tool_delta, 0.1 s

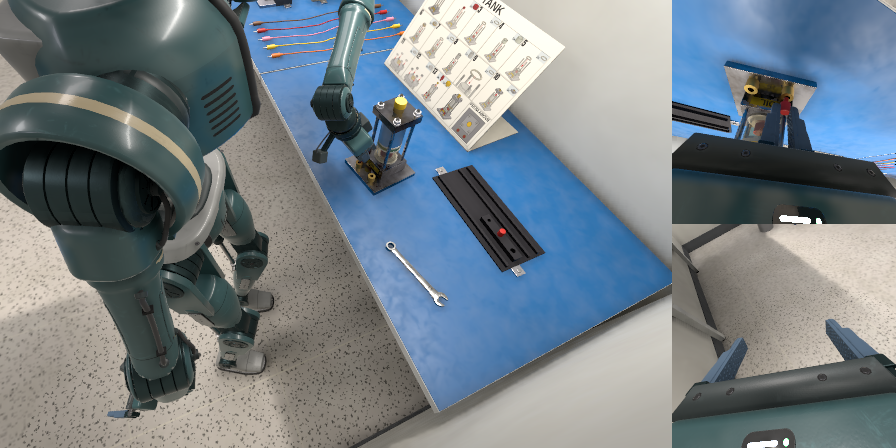R -440 995 145, -82 58 0, 1 0 100, 110. L 115 614 603, 40 88 26, -55 0 84, 12. Base. Camera 1568, 7 84 55, 100 -9 0

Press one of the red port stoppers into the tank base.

R500500499500500500500 L504500506500502500496 B500500500
